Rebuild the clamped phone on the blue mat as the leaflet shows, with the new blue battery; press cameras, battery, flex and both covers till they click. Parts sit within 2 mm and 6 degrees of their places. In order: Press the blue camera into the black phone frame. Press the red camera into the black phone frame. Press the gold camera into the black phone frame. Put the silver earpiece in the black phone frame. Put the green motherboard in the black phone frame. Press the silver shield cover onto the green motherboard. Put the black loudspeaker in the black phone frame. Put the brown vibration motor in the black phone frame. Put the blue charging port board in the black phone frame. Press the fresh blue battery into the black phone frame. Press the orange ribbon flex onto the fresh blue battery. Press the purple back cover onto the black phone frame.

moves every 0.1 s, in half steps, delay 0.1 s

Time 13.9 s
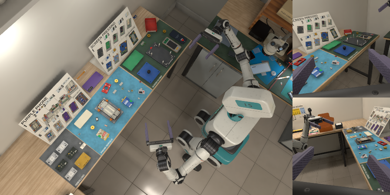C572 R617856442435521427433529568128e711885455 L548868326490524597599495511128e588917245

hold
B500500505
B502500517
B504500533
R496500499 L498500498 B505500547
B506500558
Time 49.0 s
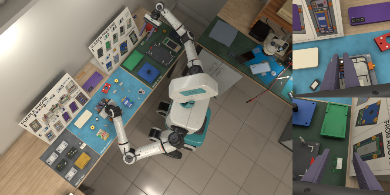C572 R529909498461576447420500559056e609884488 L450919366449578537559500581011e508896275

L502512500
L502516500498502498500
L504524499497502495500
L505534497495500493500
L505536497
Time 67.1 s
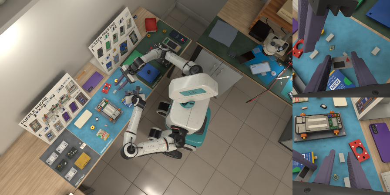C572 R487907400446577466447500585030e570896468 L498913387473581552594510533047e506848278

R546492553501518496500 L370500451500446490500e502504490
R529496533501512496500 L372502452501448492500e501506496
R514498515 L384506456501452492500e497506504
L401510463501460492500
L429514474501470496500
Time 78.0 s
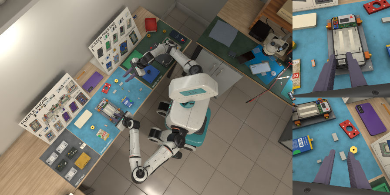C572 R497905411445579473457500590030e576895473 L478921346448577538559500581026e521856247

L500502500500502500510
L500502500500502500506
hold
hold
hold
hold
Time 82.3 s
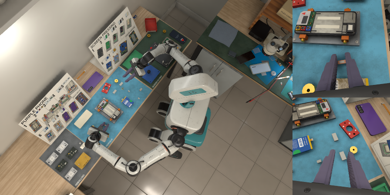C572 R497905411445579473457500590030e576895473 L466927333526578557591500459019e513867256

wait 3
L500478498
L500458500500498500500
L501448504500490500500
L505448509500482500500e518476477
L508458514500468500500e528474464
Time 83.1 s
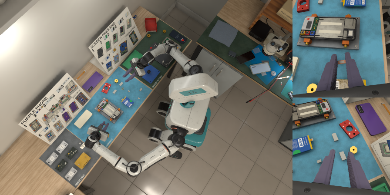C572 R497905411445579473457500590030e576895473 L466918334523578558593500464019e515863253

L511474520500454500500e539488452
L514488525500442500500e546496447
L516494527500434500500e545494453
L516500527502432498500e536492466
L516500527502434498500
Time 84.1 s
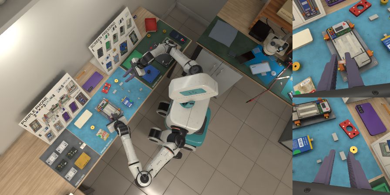C572 R497905411445579473457500590030e576895473 L474914346459578547576500565019e524855244

L506516511502466500500
L503518507502480500500
L502516502500492500500
L500512500
hold
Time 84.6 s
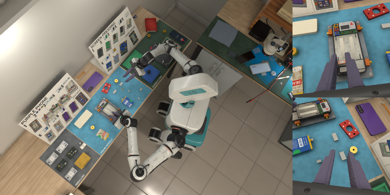C572 R497905411445579473457500590030e576895473 L475918349449578537560500580019e520855249

L500502500
hold
hold
L500506500e499496504
L502512500e499496504
L502512500
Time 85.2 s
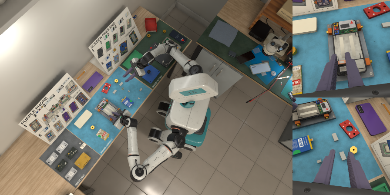C572 R497905411445579473457500590030e576895473 L475919349450578538560500580019e519854250

L500508500
L500506500
L500504500
hold
hold
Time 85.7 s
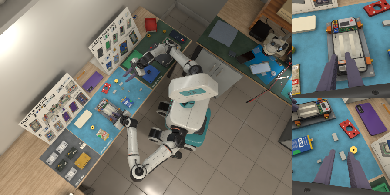C572 R497905411445579473457500590030e576895473 L475921349449578538560500580019e519855250

hold
L500502498500498500510
L500502498500498500506
L500502500
hold
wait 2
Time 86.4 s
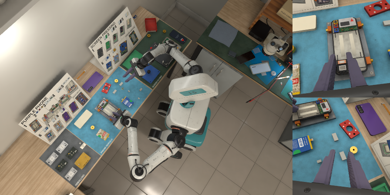C572 R497905411445579473457500590030e576895473 L475921348449578537559500581025e519855250

R508500512500502500497 L500492500
R520500528500504500500 L500478502500502500540
R536500553500508502500 L498464514500506500540
R549502571500512500500 L494458525500512500540
R560504589500514500500 L490460547500520502540
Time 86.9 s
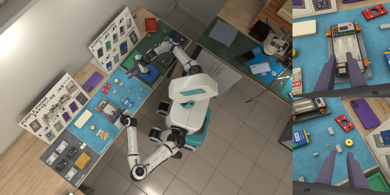C572 R504905421442578477463500593027e588895480 L475914351451578540563500578025e519852251

R566504603500514500500 L487460565502528502540
R566502609500516500500 L487466573502532500523e479480539
R565502607500516500500 L488472569502532500500e479484541
R555502595500516498500 L490482549502522500500e485492528
R544502585500514498500 L495490530502512500500
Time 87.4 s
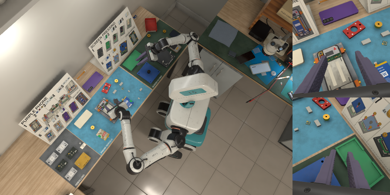C572 R521906450439578485477500597027e624883488 L471906368463577552581500559067e514848260

R539502580500512500500 L497492518502508502500
R540502584502514500500e602358471
R541500590502516500500e580384461 L498500502500502500500
R541500604500520500500e562418460 L498502500
R541502615500522500500
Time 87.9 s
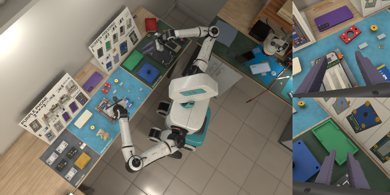C572 R532906474438578495492500600027e649853481 L471905371465577553583500555067e513848262

R538504622500522500500
R531504625500524500500
R521504625500526500500
R513504626502526500500
R502504628502528500500
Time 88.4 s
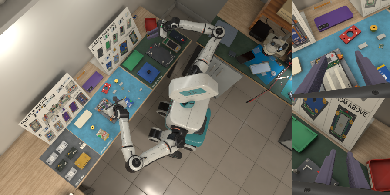C572 R539907509437577509514501599027e652850478 L471905371464577553583500555067e513848262

R490504628502530500500
R475504623502530500500
R462504617502530500500
R453506610502530500500e401640536
R446508600502530500500
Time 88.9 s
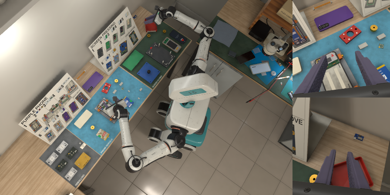C572 R532908542442577525540501592027e634874488 L471905371464577553583500556067e513848262

R436504586502528502500
R432514576502526500500
R432526563504522501500
R446538543504516501500
R465544526504512501500
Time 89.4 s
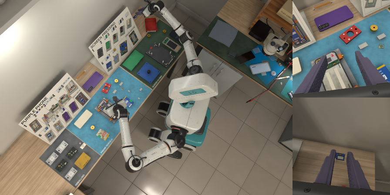C572 R515914561447577536557501582027e603885487 L471905371464577553583500556067e513848262

R482540513
R493532505
R498516502
R498504498500500500500
hold
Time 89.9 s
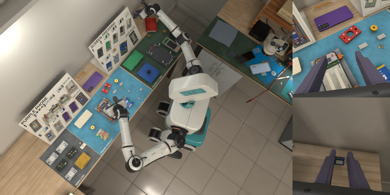C572 R513921562448576538560500580027e601887486 L471905371464577553583500555067e513848262

hold
R500518500
R500534500
R500530502
R500518502
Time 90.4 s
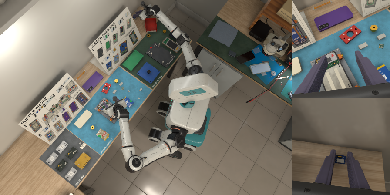C572 R513926562448576538560500580027e602889486 L471905371464577553583500555067e513848262

R500508500
hold
hold
R500500500500500500482
hold
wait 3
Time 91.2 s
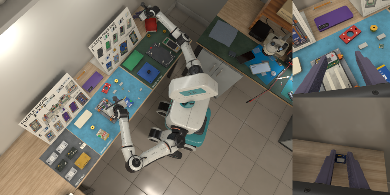C572 R513927562448576538560500580017e602889486 L471905371464577553583500556067e513848262

hold
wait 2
R500472500
R504446499
R515430494498502498500
R531432487497502495500
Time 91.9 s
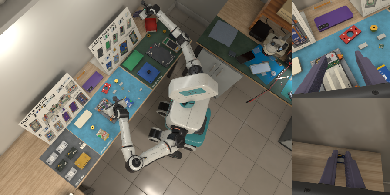C572 R514919562448576539560500580017e602886487 L471905371464577553583500556067e513848262

R555446475495504493500
R576464460492506490500
R589484442490510488500
R594494425488512488500
R583498409486512487500
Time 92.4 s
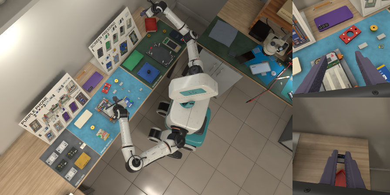C572 R532908551457582538565499576017e624880489 L471905371465577553583500555067e513848262

R567498396486514487500
R542498384488514490500
R521496376489514492500
R501498374491514494500
R483498373494514497500
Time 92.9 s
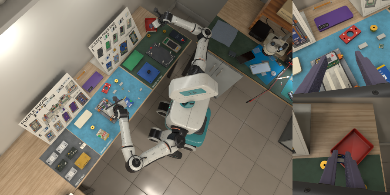C572 R545907521470589535575499566017e636871487 L471905371464577553583500556067e513848262

R471498375496514499500
R462496378498514500500e403560508
R456498379500512500500e394538504
R452498380502510502500e391510497
R452496388502510502500e397482495
